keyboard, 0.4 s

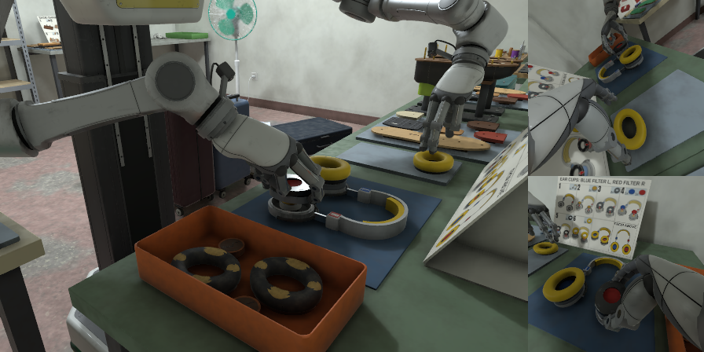R 40 258 562, 31 87 39, 81 -3 -59, 69, tips 12 9 134, 26 92 136, 7 95 135, -11 47 60. L 351 241 753, -1 100 0, 62 0 78, 103, tips 9 9 133, 26 -111 135, 7 -111 135, -10 -44 71. Base. Camera 310, 0 39 92, 100 0 0

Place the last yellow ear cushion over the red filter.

R> f14 w1 x15 thumb 0 -1 0 middle 1 1 0 L> a1 f35 w1 q1 x8 thumb 1 -7 0 index 0 4 0 middle 0 6 0
